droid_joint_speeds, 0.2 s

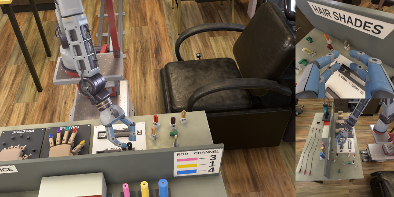R joints -17 28 125 -49 -20 127, 836 238 109, 52 44 -73, 56 -82 -9, 25, tips 18 -21 147, 18 20 146, -18 21 146, -18 -20 146. Torso joints 405. Camera 1620 322 1077, -72 1 -69, 6 100 -5

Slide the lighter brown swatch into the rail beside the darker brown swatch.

[-0.29, 0.09, -0.13, 1.84, 0.22, -1.26, 0.80, 0.000, 0.000, 0.000, 0.000, 0.000, 0.000, 0.000, 0.000, 0.000, 0.000, 0.000, 0.000, 0.000]
